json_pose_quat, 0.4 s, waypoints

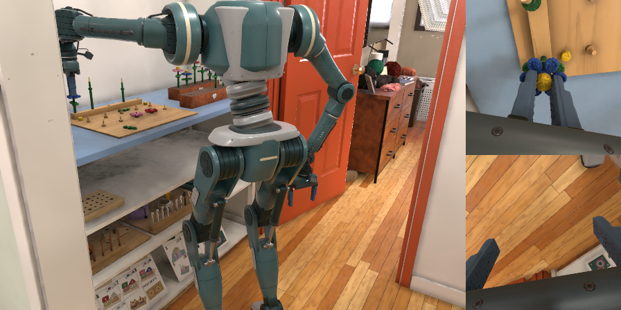R 106 -340 501, 1 0 -100, -1 100 0, 110. L 487 500 974, 0 1 -100, -99 -15 0, 17. Base. Camera -1102 604 1283, 84 -42 -36, -44 -90 1
{"right": {"position": [0.106, -0.340, 0.501], "rotation": [0.003, -0.005, 1.000, -0.001], "gripper": 0.110}, "left": {"position": [0.487, 0.500, 0.974], "rotation": [0.002, -0.759, 0.651, 0.002], "gripper": 0.017}, "base": [0.000, 0.000, 0.000]}

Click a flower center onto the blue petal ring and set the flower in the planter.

{"right": {"position": [0.106, -0.340, 0.502], "rotation": [0.002, -0.005, 1.000, -0.001]}, "left": {"position": [0.489, 0.487, 1.063], "rotation": [0.004, -0.723, 0.691, -0.001], "gripper": 0.000}}
